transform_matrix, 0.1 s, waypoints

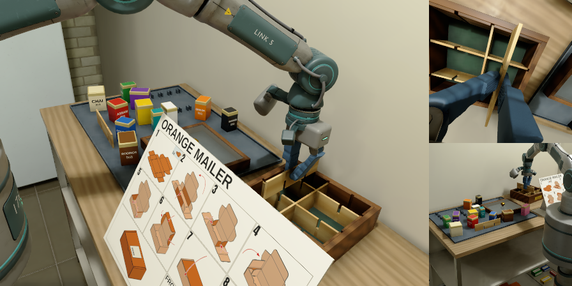R 742 -160 103, -1 0 -100, -26 97 0, 3. Base. Camera 295 -666 565, 38 77 -51, 91 -42 4
matrix: -0.966 -0.260 -0.005 0.742 -0.260 0.966 0.003 -0.160 0.004 0.004 -1.000 0.103; gripper: 0.003
base: 0.000 0.000 0.000

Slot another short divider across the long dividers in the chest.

matrix: -0.966 -0.260 -0.005 0.740 -0.260 0.966 0.003 -0.159 0.004 0.004 -1.000 0.099; gripper: 0.000
base: 0.000 -0.001 0.000
